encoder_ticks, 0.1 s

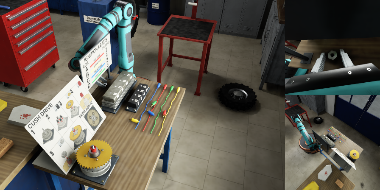R joints 5 -5 121 44 94 53, 498 118 18, -31 72 -62, 92 40 0, 47. Base. Camera 1630 1042 1055, -69 -38 -62, -49 87 0
2103,1991,3423,2549,3115,2646,47,0,0,2048

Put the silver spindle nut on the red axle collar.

2104,1991,3423,2549,3116,2646,7,0,0,2048
